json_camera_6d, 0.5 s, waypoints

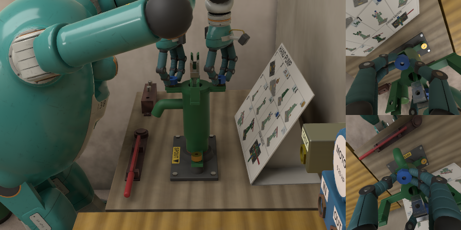R -5 -100 1357, 5 89 44, 48 -41 78, 24, tips 0 -21 145, 12 19 146, -12 21 147. L 125 -100 1349, 5 89 44, -62 38 -69, 24, tips 0 20 145, 12 -20 146, -12 -22 146. Base. Camera 757, -4 -90 -44
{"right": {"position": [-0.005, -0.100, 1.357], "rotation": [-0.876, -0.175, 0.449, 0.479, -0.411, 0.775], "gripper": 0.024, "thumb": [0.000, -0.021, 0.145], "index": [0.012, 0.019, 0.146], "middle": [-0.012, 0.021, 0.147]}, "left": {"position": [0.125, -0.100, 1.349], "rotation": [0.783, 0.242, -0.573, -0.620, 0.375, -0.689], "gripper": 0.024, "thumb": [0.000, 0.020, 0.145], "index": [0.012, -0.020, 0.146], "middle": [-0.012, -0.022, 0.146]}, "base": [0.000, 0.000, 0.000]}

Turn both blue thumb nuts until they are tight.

{"right": {"position": [-0.005, -0.100, 1.357], "rotation": [-0.766, -0.249, 0.593, 0.641, -0.369, 0.673], "gripper": 0.030, "thumb": [0.000, -0.025, 0.145], "index": [0.012, 0.023, 0.146], "middle": [-0.012, 0.025, 0.147]}, "left": {"position": [0.126, -0.101, 1.349], "rotation": [0.647, 0.309, -0.697, -0.761, 0.320, -0.564], "gripper": 0.030, "thumb": [0.000, 0.024, 0.145], "index": [0.012, -0.025, 0.146], "middle": [-0.012, -0.026, 0.147]}, "base": [0.000, 0.000, 0.000]}
